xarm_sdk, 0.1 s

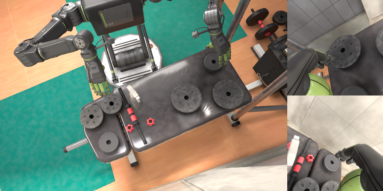R 456 -122 316, 0 -1 -100, 100 0 0, 96, tips 15 -12 123, 21 106 124, 4 106 125, -13 107 122, -28 104 102. L 430 427 195, -6 -2 -100, -95 -30 6, 96, tips 15 12 123, 21 -106 124, 4 -106 125, -13 -107 122, -28 -104 102. Base. Camera 901 38 1268, -33 -1 -95, 26 96 -10
right.set_servo_cartesian([455.9, -121.5, 315.6, 179.9, 0.4, 89.9])
right.set_gripper_position(850)
right.move_thumb(14.9, -12.1, 123.1)
right.move_index(21.1, 105.6, 124.2)
right.move_middle(4.0, 106.3, 125.3)
right.move_ring(-12.5, 106.7, 121.6)
right.move_little(-28.1, 104.4, 102.2)
left.set_servo_cartesian([429.6, 427.3, 194.6, 176.5, 0.1, -72.4])
left.set_gripper_position(850)
left.move_thumb(15.0, 12.0, 123.1)
left.move_index(21.1, -105.7, 124.2)
left.move_middle(4.0, -106.2, 125.3)
left.move_ring(-12.6, -106.9, 121.5)
left.move_little(-28.2, -104.4, 102.2)
base.move(0.0, 0.0, 0.0)

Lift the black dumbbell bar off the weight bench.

right.set_servo_cartesian([455.7, -121.8, 315.8, 179.9, 0.4, 89.9])
right.move_thumb(14.9, -12.0, 123.1)
left.set_servo_cartesian([469.8, 431.3, 161.5, 178.5, 0.8, -69.3])
base.move(-0.2, 0.0, 0.0)
